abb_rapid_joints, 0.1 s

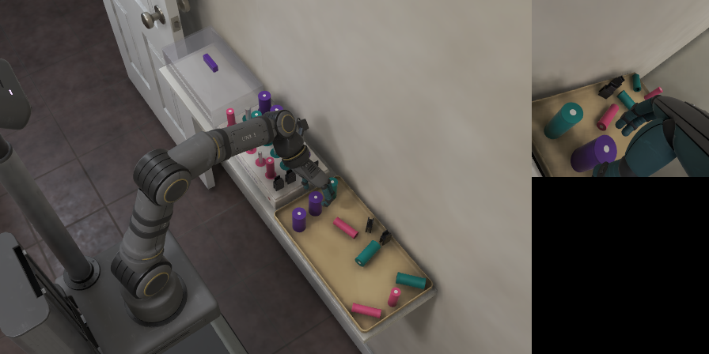R joints -10 18 -2 97 -40 67 102, 502 -37 87, 0 0 -100, 25 -97 0, 49, tips 13 8 105, 17 70 105, 3 70 106. Torso joints 478. Base. Camera 12 -651 1347, 28 48 -83, 83 -56 -4
MoveAbsJ [-10.1,18.1,-1.6,97.3,-40.2,66.6,101.6], vmax, fine, tool0;
g_MoveTo 49.0;
Set_thumb [12.7,8.4,104.8];
Set_index [16.9,70.3,104.9];
Set_middle [3.0,69.8,105.5];
Set_torso [478.2];
Set_base [0.0,0.0,0.0];

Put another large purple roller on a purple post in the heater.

MoveAbsJ [-10.2,18.3,-1.6,97.8,-40.4,66.1,102.2], vmax, fine, tool0;
g_MoveTo 48.0;
Set_thumb [12.8,10.3,104.8];
Set_index [17.5,68.9,105.4];
Set_middle [3.0,68.4,105.5];
Set_base [0.1,0.1,0.0];
